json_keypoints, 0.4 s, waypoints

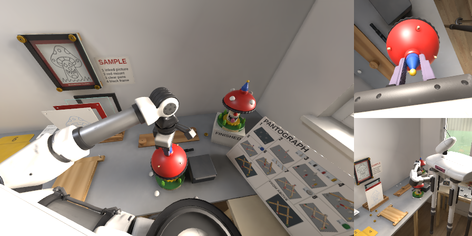R 490 140 1007, 0 0 -100, -100 -10 0, 29. Base. Head 18 43. Camera 249 26 1416, 70 23 -68, 31 -95 0
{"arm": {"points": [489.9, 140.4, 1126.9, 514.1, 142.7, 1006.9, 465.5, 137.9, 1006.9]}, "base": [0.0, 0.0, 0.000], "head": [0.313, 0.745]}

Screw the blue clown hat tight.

{"arm": {"points": [490.4, 139.0, 1126.8, 496.4, 131.9, 1006.8, 482.2, 146.2, 1006.9]}, "base": [-0.1, 0.0, 0.000]}
